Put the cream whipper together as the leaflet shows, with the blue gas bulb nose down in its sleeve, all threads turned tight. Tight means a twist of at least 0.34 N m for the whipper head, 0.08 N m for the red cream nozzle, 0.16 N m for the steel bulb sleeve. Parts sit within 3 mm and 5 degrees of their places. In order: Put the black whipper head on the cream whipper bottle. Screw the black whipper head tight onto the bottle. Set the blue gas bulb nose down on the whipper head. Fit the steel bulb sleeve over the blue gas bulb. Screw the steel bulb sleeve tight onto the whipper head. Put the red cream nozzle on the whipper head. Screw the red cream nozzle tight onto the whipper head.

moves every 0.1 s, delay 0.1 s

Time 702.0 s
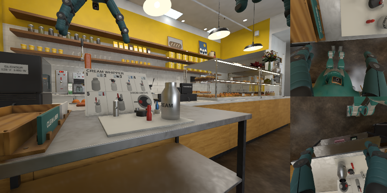C502 R557462302500600501407500464126t500425646i512574647m488574647e615424260 L468463324500600500594500535126t500575645i512426647m488426647e423421266 E479502

hold
B501499499
B503495496
B506489491
B509483487
B512478483
B515474480
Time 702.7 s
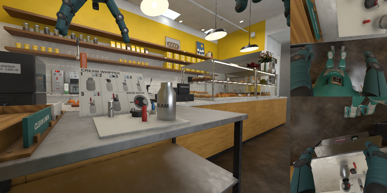C502 R557457306500600501406500465126t500425646i512574647m488574647e616419263 L469458328500600500594500534126t500575645i512426647m488426647e424417271 E479502

B517470477
B518467474
B519465472
B520463471
B521463471
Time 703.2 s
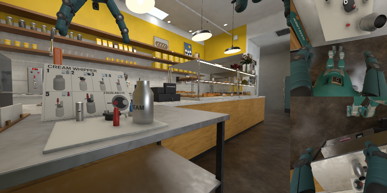C502 R562461306500600501406500465126t500425646i512574647m488574647e620424263 L473462327500600500594500535126t500575645i512426647m488426647e428421271 E479502

B521463471
B520464471
B518466473
B517469476
B515472479
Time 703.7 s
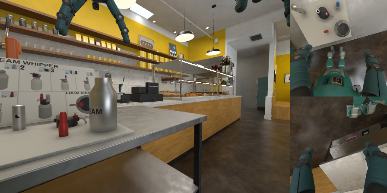C502 R558463304500600501406500465126t500425646i512574647m488574647e616425261 L470464326500600499594500534126t500575645i512426647m488426647e425422269 E479502

B513477482
B511482485
B508487489
B504492494
hold
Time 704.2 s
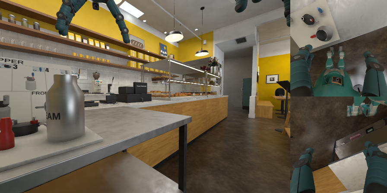C502 R556463301500600501406500465126t500425646i512574647m488574647e614425258 L468464323500600499594500534126t500575645i512426647m488426647e423423266 E479502

hold
hold
hold
hold
hold
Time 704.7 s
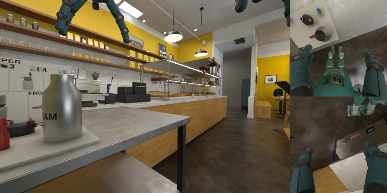C502 R559461304500600501407500464126t500425646i512574647m488574647e618424262 L471463325500600500594500535126t500575645i512426647m488426647e426421268 E479502

hold
hold
R500497500e499494496 L500496500
R501490499e497483489 L501488499e499498503
R501481498501500500500e495472484 L501479498501500500500e499494504
R500474498e494467483 L500474498e501488502
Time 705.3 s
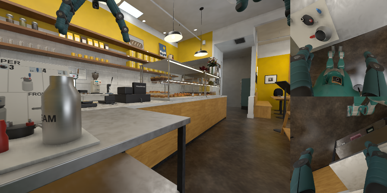C502 R556459306500600501407500464126t500425646i512574647m488574647e613420262 L467460327500600500594500535126t500575645i512426647m488426647e422420270 E479502

R500471498501500501500e493465484 L501471498501500501500e505484499
R501474499e495467486 L501473499e506483498
R501478499e496468489 L501476500e505481497
R500479499501500500500e495467489 L500478500501500500500e506481495
R500479500e495467489 L500480500e507481494
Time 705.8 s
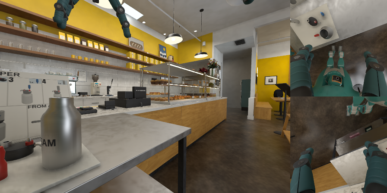C502 R560457302499600502407500463126t500425646i512574647m488574647e615414252 L471457322499600501593500536126t500575645i512426647m488426647e429424266 E479502

R500480500500500500500e493466490 L500482500500500500500e509483494
R500484502e491465491 L500486501499500500500e512486494
R500492503499500499500e488466493 L499494503498500499500e512490495
R499500504498500499500e489478497 L498503504498500499500e507499499
L498507504
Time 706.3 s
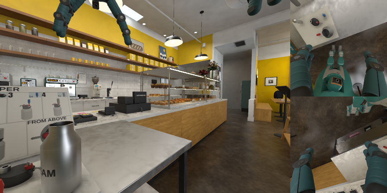C502 R560466299500600502407500463126t500425646i512574647m488574647e610415242 L472467320500600501593500536126t500575645i512426647m488426647e435434260 E479502

L499505502
R500498500
hold
E502501
E518506
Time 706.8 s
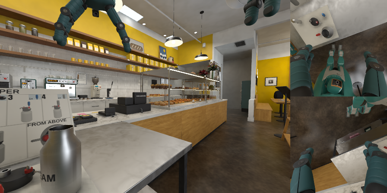C502 R559469300500600501407500464126t500425646i512574647m488574647e607415242 L471471321500600500594500535126t500575645i512426647m488426647e434437261 E479502

E546515
E580526
E609535
E625541
E623540
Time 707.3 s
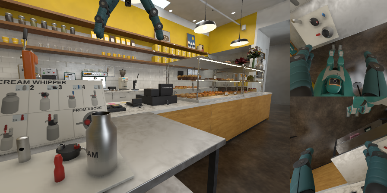C506 R571465284500600501401500484126t500425646i512574647m488574647e607410218 L489466322500600500599500515126t500575645i512426647m488426647e441432271 E495507

E604534
E571523
hold
hold
hold
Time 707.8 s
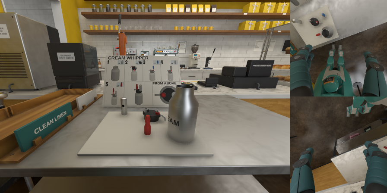C516 R595465239501600501408500539126t500425646i512574647m488574647e590411164 L546466315500600500592500461126t500575645i512426647m488426647e478433297 E524517

hold
hold
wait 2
R499500500500500501500
R498501501501500503500
R495503503503499505500e504503498
